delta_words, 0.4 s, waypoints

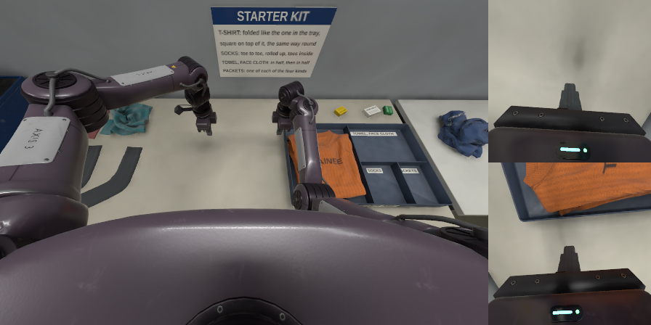R 158 594 454, 0 100 0, -1 0 -100, 0. L -156 593 450, 0 100 0, 1 0 100, 0. Base. Head 0 63. Camera 736, 0 89 45, 100 0 0

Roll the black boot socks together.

R away 1 L away 1 tipaway 0 B507618501 E500500
